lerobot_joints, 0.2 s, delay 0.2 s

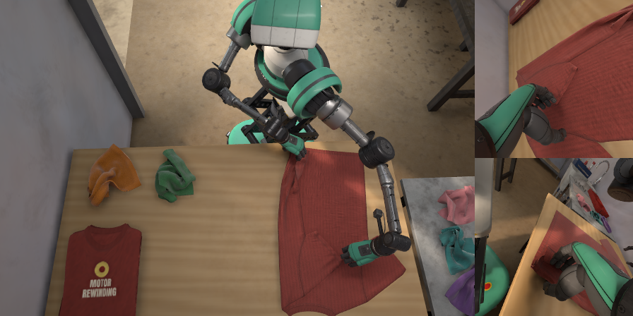R joints 64 -14 -90 96 77 -69 -33, 124 252 847, 2 0 -100, -75 67 -2, 39, tips 15 20 124, 21 73 125, 4 73 125, -12 73 122, -28 75 109. L joints -42 55 76 71 84 -94 -69, 161 724 891, -24 8 -97, -92 31 25, 57, tips 15 -11 125, 21 -83 125, 3 -83 125, -12 -83 122, -28 -85 109. Torso joints 236. Base. Camera 637 665 2176, -20 -35 -92, -87 50 0
{"right_j1.pos": 64.2, "right_j2.pos": -13.6, "right_j3.pos": -90.5, "right_j4.pos": 96.2, "right_j5.pos": 76.6, "right_j6.pos": -69.4, "right_j7.pos": -33.2, "right_grip.pos": 40, "right_thumb_x.pos": 15.3, "right_thumb_y.pos": 19.5, "right_thumb_z.pos": 124.3, "right_index_x.pos": 21.0, "right_index_y.pos": 73.2, "right_index_z.pos": 125.2, "right_middle_x.pos": 4.0, "right_middle_y.pos": 73.3, "right_middle_z.pos": 125.1, "right_ring_x.pos": -12.2, "right_ring_y.pos": 73.1, "right_ring_z.pos": 121.8, "right_little_x.pos": -27.9, "right_little_y.pos": 74.9, "right_little_z.pos": 109.2, "left_j1.pos": -41.7, "left_j2.pos": 55.4, "left_j3.pos": 75.9, "left_j4.pos": 70.7, "left_j5.pos": 83.5, "left_j6.pos": -93.8, "left_j7.pos": -69.4, "left_grip.pos": 60, "left_thumb_x.pos": 14.9, "left_thumb_y.pos": -10.8, "left_thumb_z.pos": 124.5, "left_index_x.pos": 21.0, "left_index_y.pos": -83.2, "left_index_z.pos": 125.2, "left_middle_x.pos": 3.5, "left_middle_y.pos": -83.0, "left_middle_z.pos": 125.2, "left_ring_x.pos": -12.4, "left_ring_y.pos": -83.3, "left_ring_z.pos": 121.7, "left_little_x.pos": -27.8, "left_little_y.pos": -85.5, "left_little_z.pos": 109.4, "t1.pos": 236.0, "forward.pos": 0.0, "left.pos": 0.0, "turn_left.pos": 0.0}

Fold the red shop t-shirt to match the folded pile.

{"right_j1.pos": 62.1, "right_j2.pos": -12.9, "right_j3.pos": -92.6, "right_j4.pos": 94.4, "right_j5.pos": 75.4, "right_j6.pos": -67.0, "right_j7.pos": -35.6, "right_grip.pos": 33, "right_thumb_x.pos": 14.9, "right_thumb_y.pos": 22.8, "right_thumb_z.pos": 124.5, "right_index_x.pos": 21.0, "right_index_y.pos": 71.0, "right_index_z.pos": 125.1, "right_middle_x.pos": 4.0, "right_middle_y.pos": 71.4, "right_middle_z.pos": 125.1, "right_ring_x.pos": -12.3, "right_ring_y.pos": 72.0, "right_ring_z.pos": 121.8, "right_little_x.pos": -27.8, "right_little_y.pos": 73.8, "right_little_z.pos": 109.3, "left_j1.pos": -41.7, "left_j2.pos": 55.4, "left_j3.pos": 76.0, "left_j4.pos": 70.7, "left_j5.pos": 83.5, "left_j6.pos": -93.8, "left_j7.pos": -69.4, "left_grip.pos": 60, "left_thumb_x.pos": 14.6, "left_thumb_y.pos": -11.4, "left_thumb_z.pos": 124.5, "left_index_x.pos": 21.0, "left_index_y.pos": -83.2, "left_index_z.pos": 125.2, "left_middle_x.pos": 3.5, "left_middle_y.pos": -83.0, "left_middle_z.pos": 125.2, "left_ring_x.pos": -12.4, "left_ring_y.pos": -83.5, "left_ring_z.pos": 121.7, "left_little_x.pos": -27.7, "left_little_y.pos": -85.5, "left_little_z.pos": 109.4, "t1.pos": 236.0, "forward.pos": 0.0, "left.pos": 0.0, "turn_left.pos": 0.0}
